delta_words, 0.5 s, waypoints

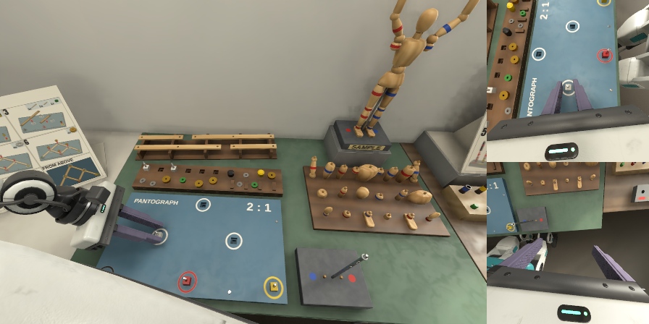R 387 265 30, 0 100 0, 96 0 -28, 128. L -224 511 198, 50 86 7, 14 0 -99, 28. Base. Head 16 50. Camera 565, 0 76 65, 100 0 0

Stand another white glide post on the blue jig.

R right 0 L left 1 up 57 away 41 tipleft 2 B500500500
